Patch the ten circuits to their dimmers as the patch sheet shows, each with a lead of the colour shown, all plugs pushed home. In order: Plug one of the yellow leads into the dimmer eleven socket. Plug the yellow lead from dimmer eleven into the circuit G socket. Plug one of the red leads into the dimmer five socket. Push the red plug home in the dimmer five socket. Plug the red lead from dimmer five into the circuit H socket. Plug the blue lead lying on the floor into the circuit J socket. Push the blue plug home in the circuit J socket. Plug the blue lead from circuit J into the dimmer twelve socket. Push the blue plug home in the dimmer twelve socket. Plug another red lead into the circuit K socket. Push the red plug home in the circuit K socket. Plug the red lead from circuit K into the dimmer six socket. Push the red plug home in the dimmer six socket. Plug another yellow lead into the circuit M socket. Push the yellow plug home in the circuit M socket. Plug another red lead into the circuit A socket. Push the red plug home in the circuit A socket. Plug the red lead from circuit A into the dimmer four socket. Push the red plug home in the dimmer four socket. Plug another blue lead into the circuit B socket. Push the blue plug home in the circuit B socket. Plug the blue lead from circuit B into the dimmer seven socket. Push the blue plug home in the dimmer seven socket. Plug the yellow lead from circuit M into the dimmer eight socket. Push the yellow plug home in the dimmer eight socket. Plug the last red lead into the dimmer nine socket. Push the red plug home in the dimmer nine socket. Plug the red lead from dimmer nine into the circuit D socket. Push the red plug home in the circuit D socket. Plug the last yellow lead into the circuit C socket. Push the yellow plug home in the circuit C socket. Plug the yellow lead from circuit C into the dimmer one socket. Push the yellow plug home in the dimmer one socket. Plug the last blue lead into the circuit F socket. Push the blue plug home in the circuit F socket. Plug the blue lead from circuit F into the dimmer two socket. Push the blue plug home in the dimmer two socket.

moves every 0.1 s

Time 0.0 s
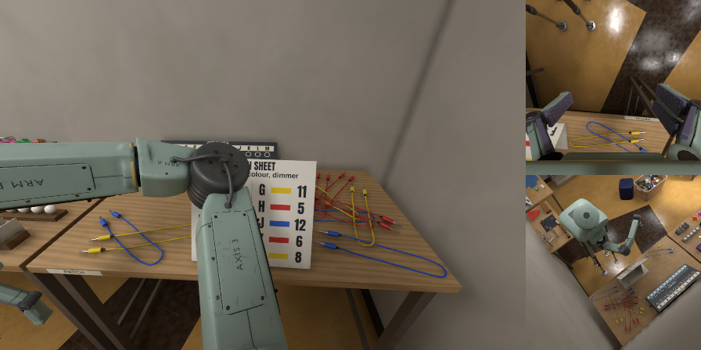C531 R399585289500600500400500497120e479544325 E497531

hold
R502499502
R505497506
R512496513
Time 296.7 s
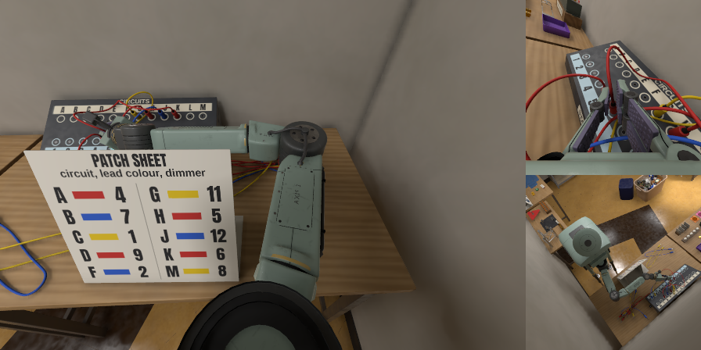C547 R383587380423529557542455579010e520569336 E498547

R503512506
R502515508
R501519510
R501522511
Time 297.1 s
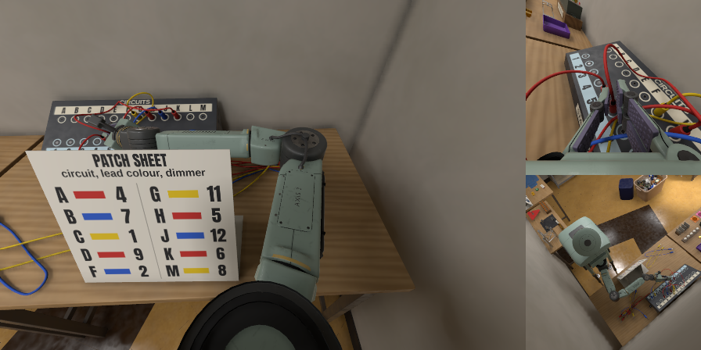C547 R383588381422527557542454579010e520573336 E498547

R501523512
hold
hold
hold
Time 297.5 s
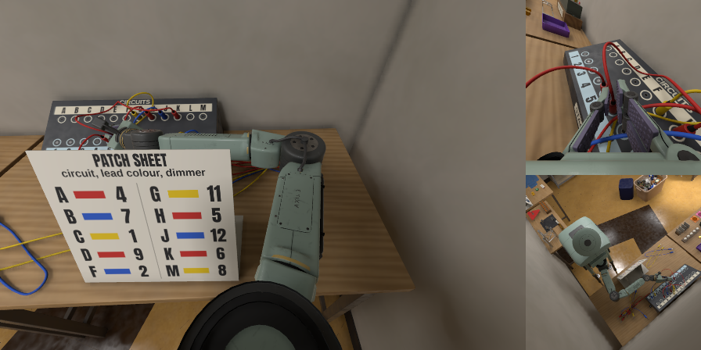C547 R383590383422526557542454578010e520575337 E498547

R501511505
R501505503e499488500
R501502501
R501501501498501499518
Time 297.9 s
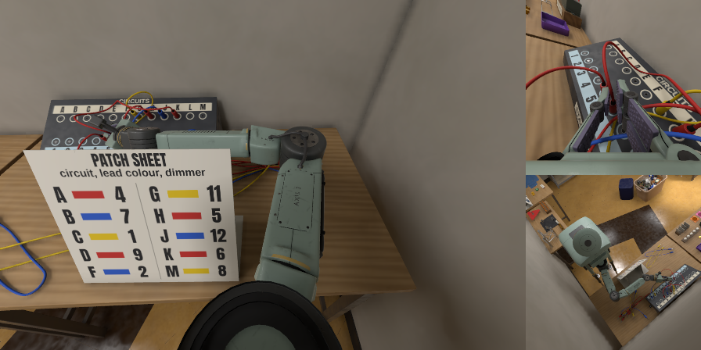C547 R383589382423528557542455579010e520572336 E498547

R501501501
hold
hold
R499499499
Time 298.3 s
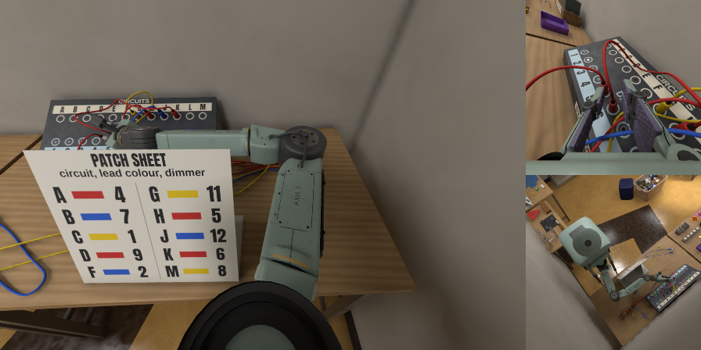C547 R383590382423529557542456579028e520572336 E498547

hold
R501499499
R504498498499500500500
R508496495
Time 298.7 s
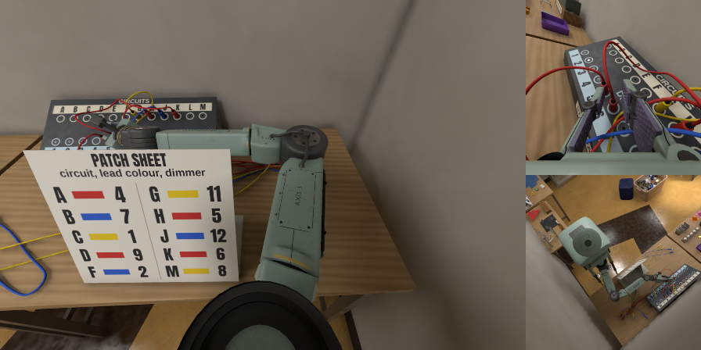C547 R385589381423529557542456579028e521571336 E498547

R515490489
R522483484500499500500
R525471481500497500500e528470487
R526461480498496499500
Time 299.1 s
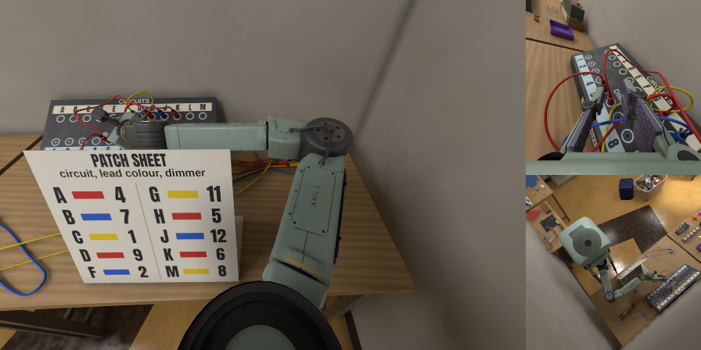C547 R392581375422529555541456580028e530565332 E498547

R527458482493495498500
R528459486488494499500e529450471
R534462489488495501500e534477473
R543466492492495502500e540497473
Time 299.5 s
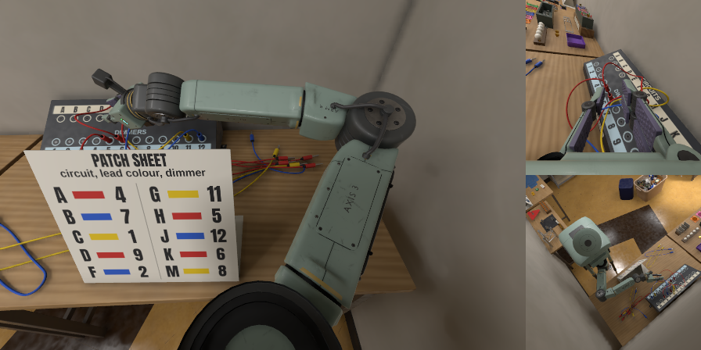C547 R405564368419536546535468588028e543547321 E498547

R551473496499495499500e542504471
R555481500507496495500
R553491503511496490500
R552497505513495486500
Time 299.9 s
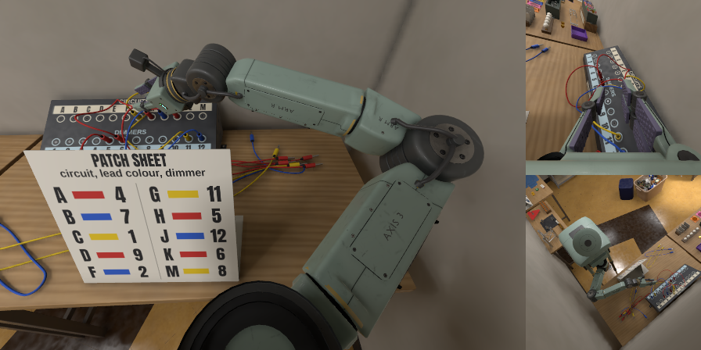C547 R431555367420541544525457587028e560549308 E498547

R549502506514493483500
R546505507514493481500
R542508507512492480500
R541509507511492479500
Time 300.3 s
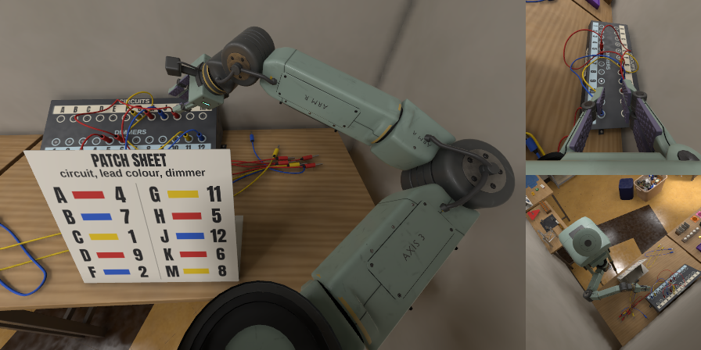C547 R451558370428554544500437578028e568554300 E498547

R538510507511492478500
R538512507510491477500
R536512507509491478500
R535513507509491478500
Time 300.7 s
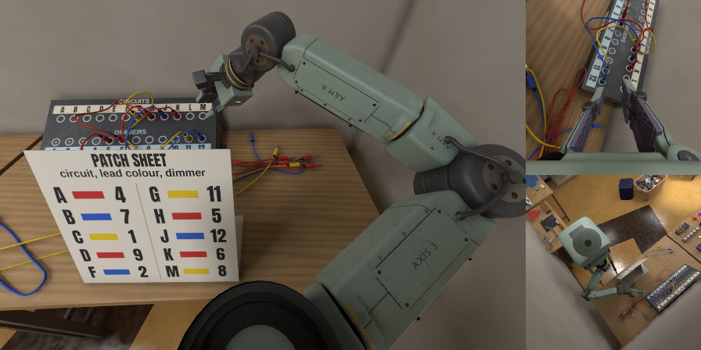C547 R467563372443569545468431565028e570553296 E498547

R533514507508491477500
R533514507507491476500
R532515507507491477500
R532517506507490477500
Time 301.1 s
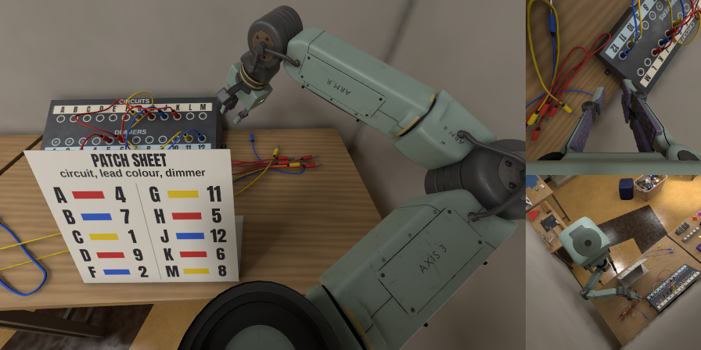C547 R482570375463581546437442551028e571548293 E498547

R532518507506490477500
R532520507504490478500
R534524508503490478500
R536528508503490479500
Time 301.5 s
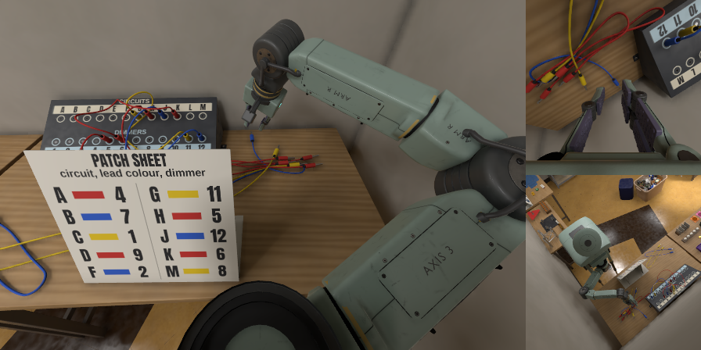C547 R497579378484587547413465536028e571546290 E498547

R533532507501492483500
R530535507499495487500
R522534506497497492500
R514530503496499496500
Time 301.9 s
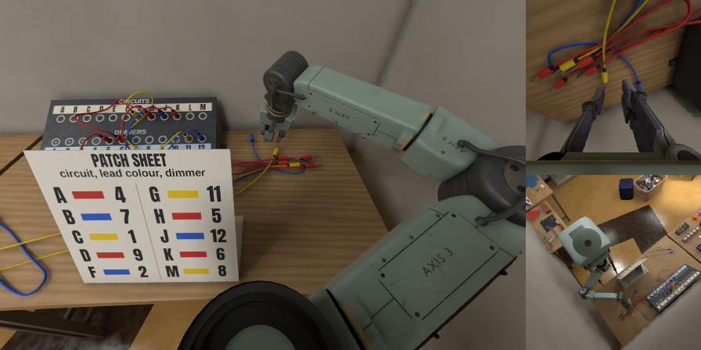C547 R508594381496590544406481530028e573549289 E498547

R507522501497501499500
R502514500498501500500
R501508500
R501504501
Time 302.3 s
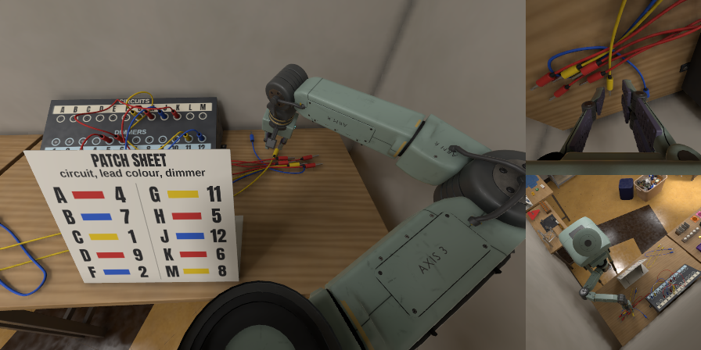C547 R510600381496591541407482531028e574551290 E498547

hold
hold
hold
R502503503502501500497
R504506507505502501500
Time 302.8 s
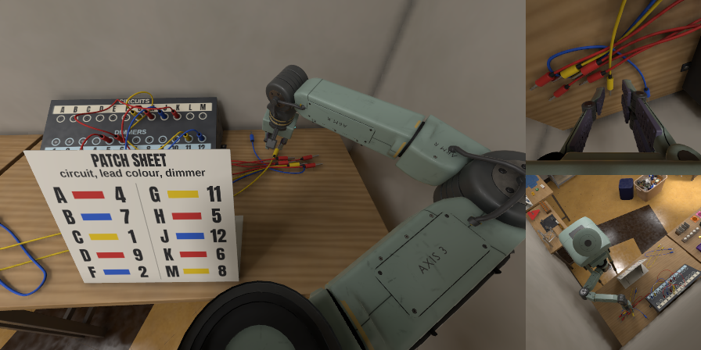C547 R510601382497591542407482531026e574552290 E498547

R504507509508503502500
R504507509511503502500
R503508507513504502500
R502509506513504503500
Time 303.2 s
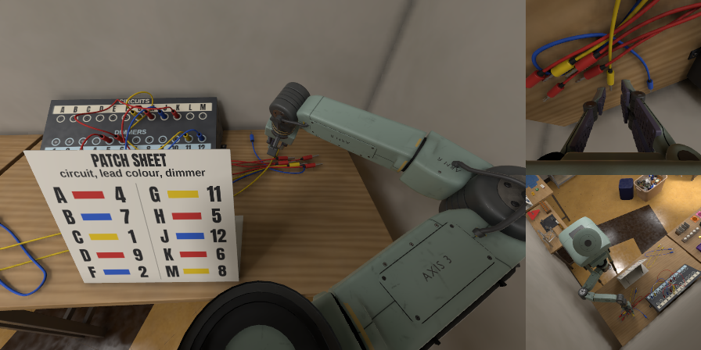C547 R512604385497583556409475532025e577556286 E498547

R500512506511503502500
R499515506508502501500
R497516505
R496516503
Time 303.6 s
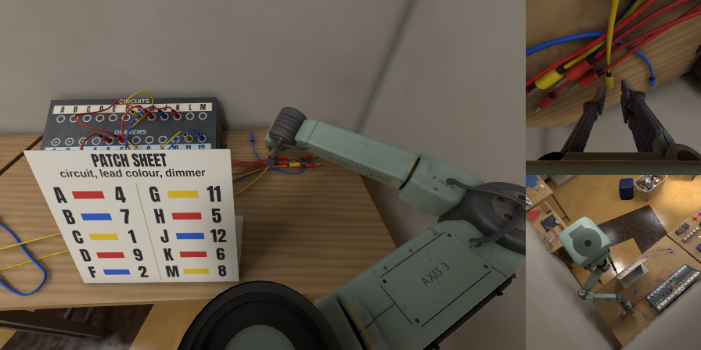C547 R512609388497576565411469532025e579562285 E498547

R496513501501500500500
R496510500
R497507500
R499505500499500500475
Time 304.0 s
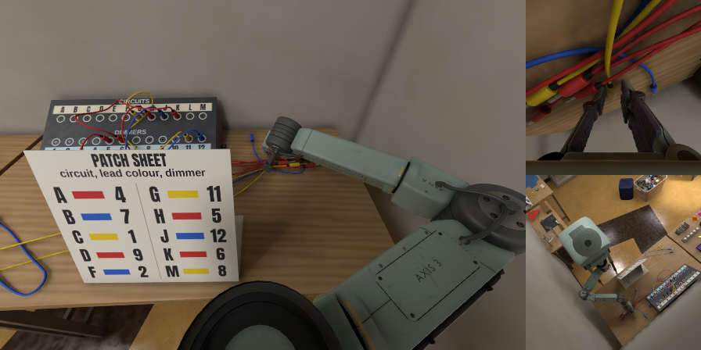C547 R510615388497575566410469532025e578565287 E498547

R501502499
R503503499
hold
hold
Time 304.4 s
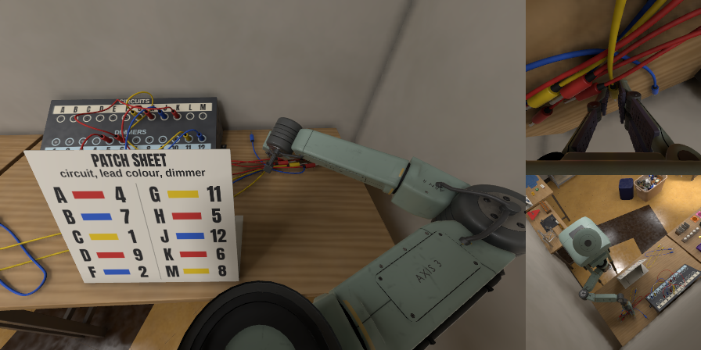C547 R510615388497575566410469532016e578565286 E498547

hold
hold
R501498501
R502494503
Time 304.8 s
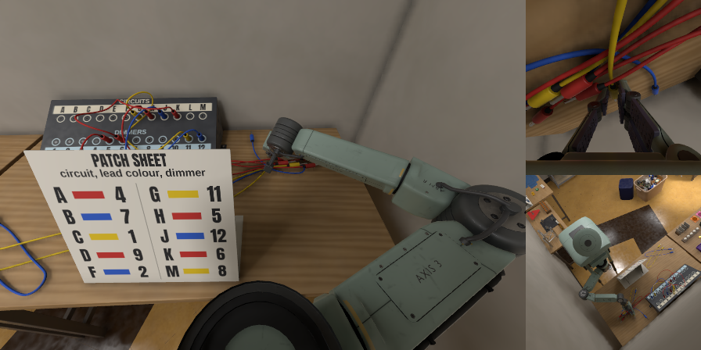C547 R510615388497575566411469532015e578565286 E498547

R503485505
R504478507501500500500
R507471508502500500500
R511465508503500499500
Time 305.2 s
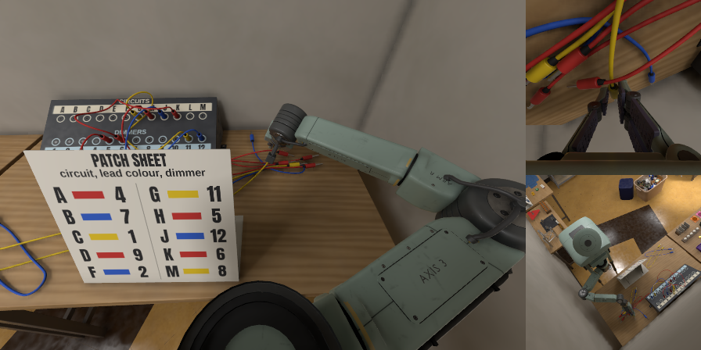C547 R513606391497574567411468532015e578560286 E498547

R513462507506500498500
R513461505509500497500
R514461503510500497500
R515460502510500497500
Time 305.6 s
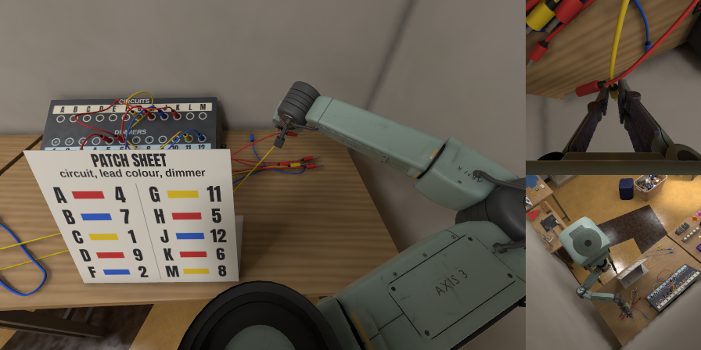C547 R518589393500566575409469528015e579554280 E498547

R515461500510500496500
R514462498510500496500
R513462496509500497500
R513462495509500497500
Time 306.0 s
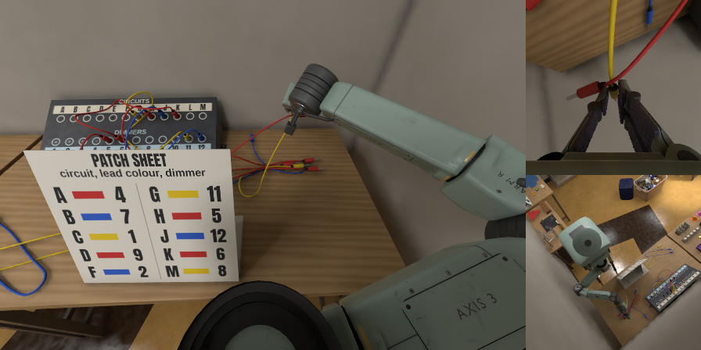C547 R525572392503555583408470523015e580550272 E498547

R512463494508500498500
R510467493505500498500e502496487
R507472494503500499500e501496490
R505479495502500500500
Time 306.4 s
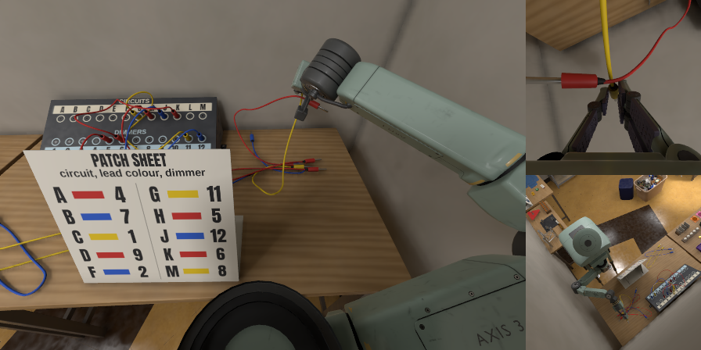C547 R529557389505548588407471521015e581547266 E498547

R504486496
R502490497
R501495499
R501498500
